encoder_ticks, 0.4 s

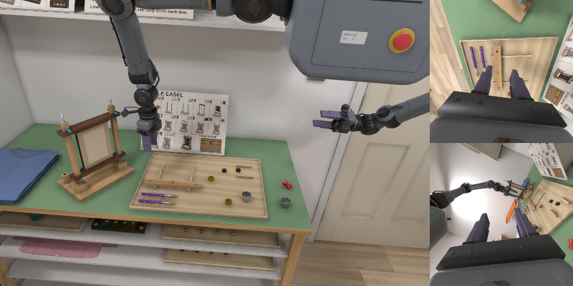R joints 35 47 -91 85 -5 61 -89, 324 -70 1106, -13 99 10, 48 15 -86, 56. L joints 28 92 -89 97 -29 -5 -7, 187 583 993, 0 0 -100, 99 -17 0, 40. Torso joints 786. Base. Camera -726 264 1593, 85 6 -52, 10 -99 5
2450,2583,1015,3016,1988,2740,1033,56,2369,3090,1030,3151,1719,1997,1966,40,786,0,0,2048

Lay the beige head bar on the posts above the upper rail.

2450,2583,1015,3016,1988,2740,1034,56,2307,2949,1002,3069,1810,1937,2081,40,786,0,0,2048
